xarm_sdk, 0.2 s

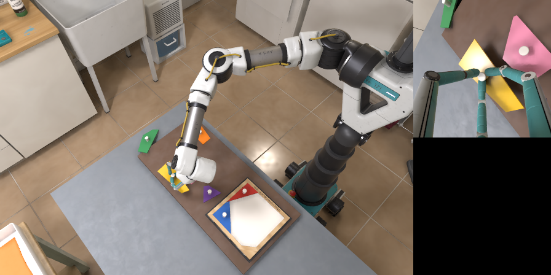R 618 -396 71, 10 -53 -84, -16 83 -54, 11, tips 0 -12 198, 11 6 199, -10 6 199. Base. Camera 881 90 1233, -36 -38 -85, -73 69 0
arm.set_servo_cartesian([618.4, -396.4, 71.5, -147.4, 0.0, -169.3])
arm.set_gripper_position(53)
arm.move_thumb(0.0, -11.6, 198.2)
arm.move_index(10.8, 5.7, 198.6)
arm.move_middle(-10.2, 5.5, 199.0)
base.move(0.0, 0.0, 0.0)

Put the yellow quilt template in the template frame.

arm.set_servo_cartesian([615.0, -389.9, 83.8, -147.5, -0.1, -166.3])
arm.set_gripper_position(0)
arm.move_thumb(0.0, -2.9, 195.1)
arm.move_index(-1.8, -1.1, 193.9)
arm.move_middle(3.1, -1.8, 193.5)
base.move(0.0, 0.2, 0.0)
